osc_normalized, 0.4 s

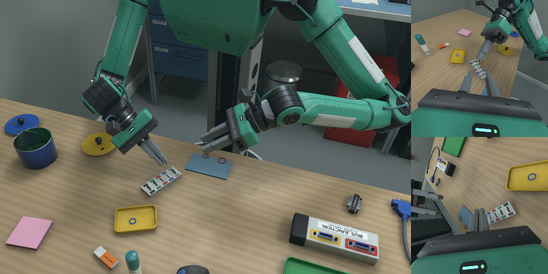R 546 81 96, -3 71 -70, 71 -48 -51, 1. L 485 177 142, 46 -73 -50, -85 -53 -1, 31. Camera 1065 454 740, -67 -32 -67, -45 89 2

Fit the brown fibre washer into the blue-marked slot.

[-0.058, 0.007, -0.037, -0.094, -0.394, 0.157, 1.00, 0.000, 0.000, 0.000, 0.000, 0.000, 0.000, 0.43]
